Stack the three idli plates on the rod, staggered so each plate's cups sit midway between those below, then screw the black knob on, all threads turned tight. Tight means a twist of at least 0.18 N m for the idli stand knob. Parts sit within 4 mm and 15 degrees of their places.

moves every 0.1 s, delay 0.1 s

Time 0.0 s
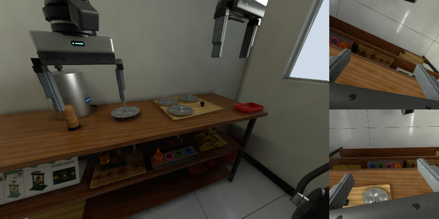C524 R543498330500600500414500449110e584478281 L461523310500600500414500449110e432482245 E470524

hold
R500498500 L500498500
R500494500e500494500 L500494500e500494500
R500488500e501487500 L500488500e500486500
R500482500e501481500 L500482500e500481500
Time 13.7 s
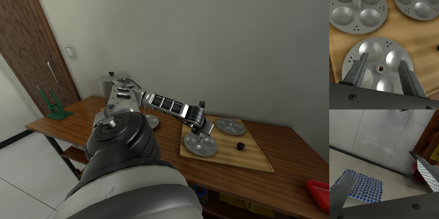C531 R592496166500600500468500595110e536475137 L550598360542576549576500435052e459540352 E572531

hold
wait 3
L501512500
L502523501
L501527501500501501500
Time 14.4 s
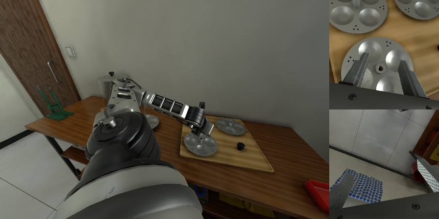C531 R592496166500600500468500595110e536475137 L551600360542576549576500435052e460540352 E572531

L500526500
L500521499
L500515499
L500508500
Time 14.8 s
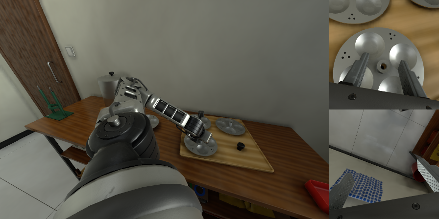C531 R592496166500600500468500595110e536475137 L551611360542577548575501434052e465539354 E572531

hold
L500500500
L500500500500500500460
L500500500500500500460
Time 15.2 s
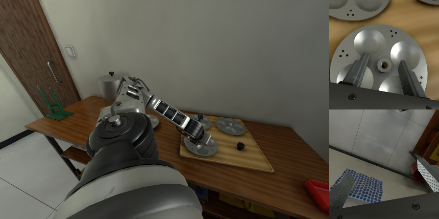C531 R592496166500600500468500595110e536475137 L551613360542577548575501434052e466539354 E572531

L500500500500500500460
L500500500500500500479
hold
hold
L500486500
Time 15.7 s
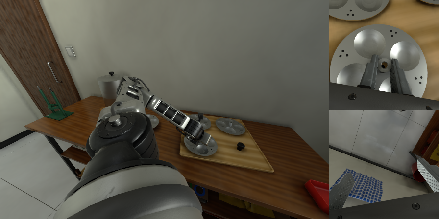C531 R592496166500600500468500595110e536475137 L551613360542577548575501434021e466539354 E572531

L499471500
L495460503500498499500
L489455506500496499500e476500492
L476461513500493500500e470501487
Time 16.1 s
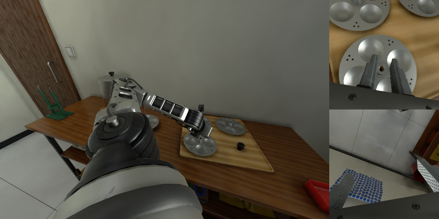C531 R592496166500600500468500595110e536475137 L549600361542577549577500436014e460540352 E572531

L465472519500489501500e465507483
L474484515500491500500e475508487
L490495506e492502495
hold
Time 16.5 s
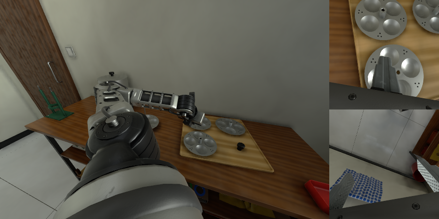C531 R592496166500600500468500595110e536475137 L539589367536577553584500445000e448542346 E572531

hold
hold
L508511495500503500519
L517522490500506500540
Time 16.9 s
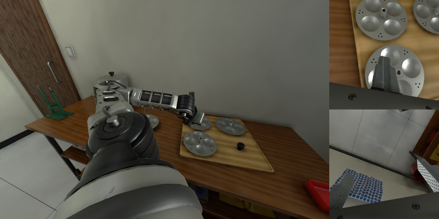C531 R592496166500600500468500595110e536475137 L539589366536577554583500445000e448541346 E572531

L524531487500508500540
L525535486500509500516
L518534489500507500500
L509530494500504500500
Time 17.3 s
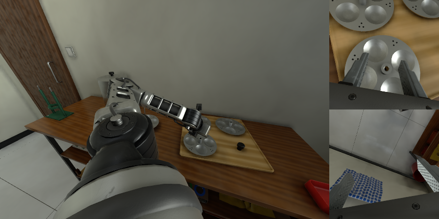C531 R592496166500600500468500595110e536475137 L549603361541577549576500435052e458539351 E572531

L503524498
L500517499
L500509499
hold
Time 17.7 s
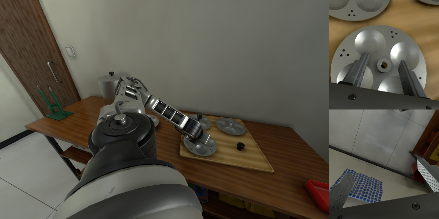C531 R592496166500600500468500595110e536475137 L550613360543577548575500433052e464539354 E572531

hold
L499499501500500500460
L500499501500500500460
L500500500500500500460
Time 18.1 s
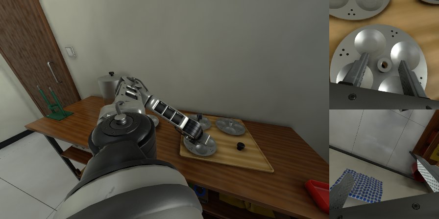C531 R592496166500600500468500595110e536475137 L550613360543577548575500433052e465539354 E572531

hold
hold
L500500500500500500474
hold
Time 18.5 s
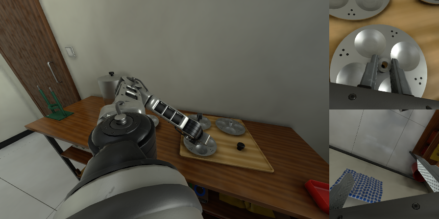C531 R592496166500600500468500595110e536475137 L550613360543577548575500433021e465539354 E572531

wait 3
L500487500
L499472500
L496460502500498500500
L489455506500496500500
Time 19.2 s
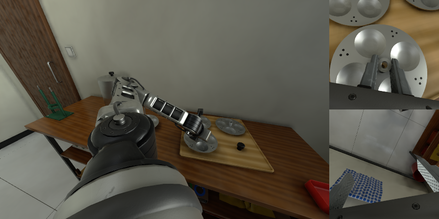C531 R592496166500600500468500595110e536475137 L549605360542577548575500434021e462539353 E572531

L477460513500493500500
L465469520500489499500
L459475523501486499500e463511478
L457477523501486500500
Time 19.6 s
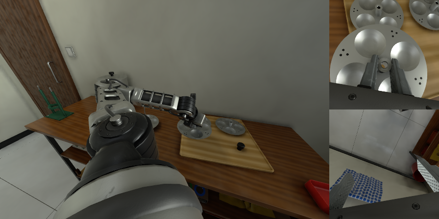C531 R592496166500600500468500595110e536475137 L538589367536577553583499444021e448540346 E572531

L457478523500486501500
L457478523500486501500
L457478524500486500500
L457478524500485500500
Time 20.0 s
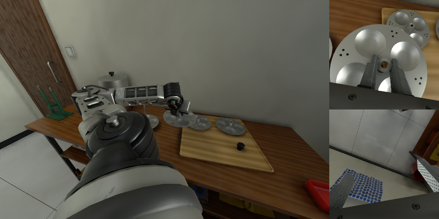C531 R592496166500600500468500595110e536475137 L519579376524577559593500463021e435544336 E572531

L457479523501485500500e485507483
L456482523501485500500
L454487524500485500500
L453492524500485500500
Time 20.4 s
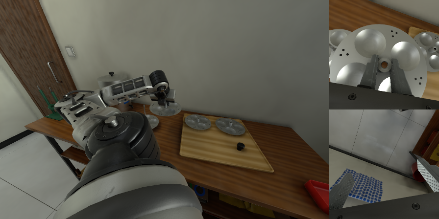C531 R592496166500600500468500595110e536475137 L499571386510577563599500484021e428546328 E572531

L453498524501485500500e491504486
L453503524501485501500
L458505521500486501500
L465505518500489500500
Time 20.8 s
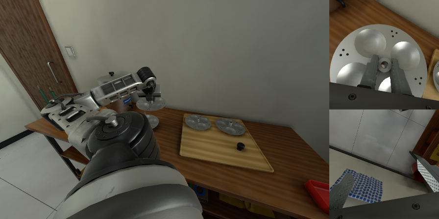C531 R592496166500600500468500595110e536475137 L478571397495577564600500507021e424547322 E572531

L475503513500492500500
L483502508500494500500
L492501504
L497500501
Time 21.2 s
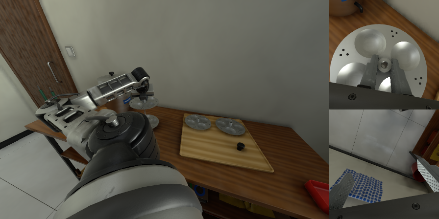C531 R592496166500600500468500595110e536475136 L468572402488577563598500518021e423546320 E572531

hold
hold
hold
hold
L501505500e501505500
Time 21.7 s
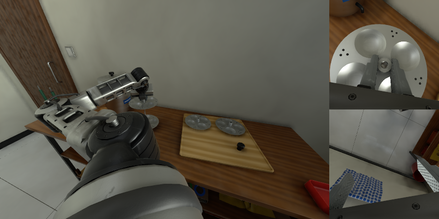C531 R592496166500600500468500595110e536475137 L468572402488577563598500518021e423546320 E572531

L501509500
L500512500
L500513500
L500518500
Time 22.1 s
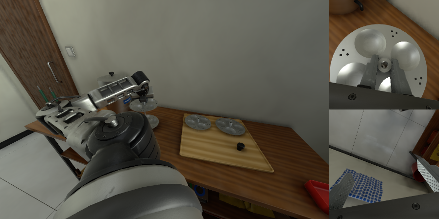C531 R592496166500600500468500595110e536475136 L468577402488577563598500518021e423548320 E572531

L500526499
L499534500e499508496
L500540500e500510497
L500537500e501506499
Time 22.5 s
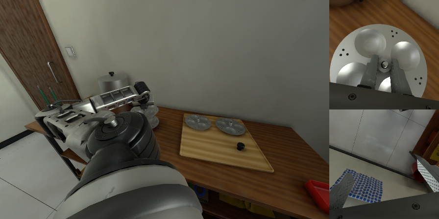C531 R592496166500600500468500595110e536475137 L468589402488577563598500518021e422550318 E572531

L500531499e500494502
L500522499e500492503
L500513499
L500506500
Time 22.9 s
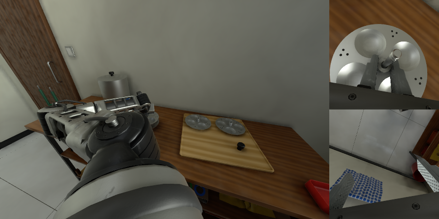C531 R592495166500600500468500595110e536475137 L468602402488577563598500518021e422549319 E572531

hold
hold
hold
L500500500500499500532
hold
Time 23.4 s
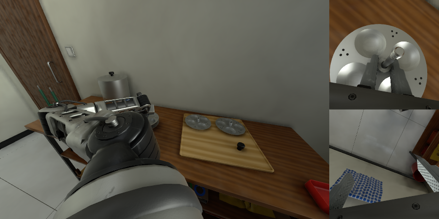C531 R592496166500600500468500595110e536475137 L468602402488577563598500518021e422549319 E572531

hold
hold
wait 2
L500486497
L501471494
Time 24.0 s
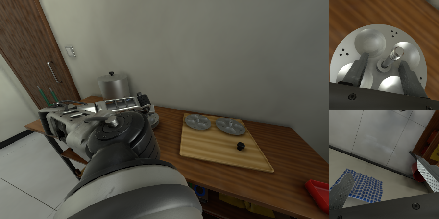C531 R592496166500600500468500595110e536475137 L468602402488577563598500519053e423550319 E572531

L502458492
L504452492500501500500e497491497
L513455494499504501500e502494505
L524464496498508501500
